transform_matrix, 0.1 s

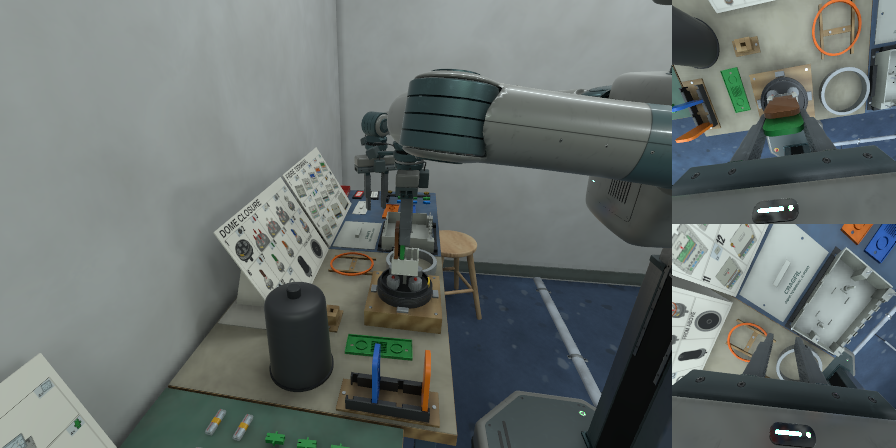R 643 -291 168, 0 0 -100, -92 -39 0, 39. L 537 7 215, 0 1 -100, -3 -100 -1, 57. Base. Camera 522 797 601, 21 -89 -41, -98 -21 -4
right matrix: 0.395 -0.919 0.001 0.643 -0.919 -0.395 0.005 -0.291 -0.004 -0.003 -1.000 0.168; gripper: 0.039
left matrix: 1.000 -0.026 0.002 0.537 -0.026 -1.000 0.013 0.007 0.002 -0.013 -1.000 0.215; gripper: 0.057
base: 0.000 0.000 0.000

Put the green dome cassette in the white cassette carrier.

right matrix: 0.395 -0.919 0.001 0.643 -0.919 -0.395 0.003 -0.291 -0.002 -0.002 -1.000 0.168
left matrix: 1.000 -0.026 -0.001 0.538 -0.026 -1.000 0.000 0.008 -0.001 0.000 -1.000 0.209; gripper: 0.045
